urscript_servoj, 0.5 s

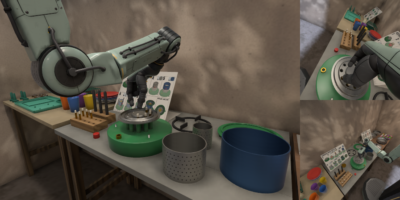R joints 0 7 102 40 -110 -69, 453 121 181, -17 0 -98, 8 100 -1, 17, tips 20 31 149, 21 80 150, 8 53 81, -14 51 72. Torso joints 778. Base. Camera 51 -386 357, 67 70 -25, 72 -69 -3
servoj([0.0079, 0.1197, 1.7738, 0.6932, -1.9218, -1.2068])
rq_move(218)
set_thumb([0.020, 0.031, 0.149])
set_index([0.021, 0.080, 0.150])
set_middle([0.008, 0.053, 0.081])
set_ring([-0.014, 0.051, 0.072])
set_torso([0.778])
set_base([0.000, 0.000, 0.0000])

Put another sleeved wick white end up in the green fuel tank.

servoj([-0.2538, -0.0422, 1.9764, 0.5863, -1.6217, -0.8181])
rq_move(215)
set_thumb([0.020, 0.030, 0.148])
set_index([0.020, 0.082, 0.150])
set_middle([0.008, 0.051, 0.087])
set_ring([-0.013, 0.048, 0.080])
set_base([0.000, 0.000, 0.0001])
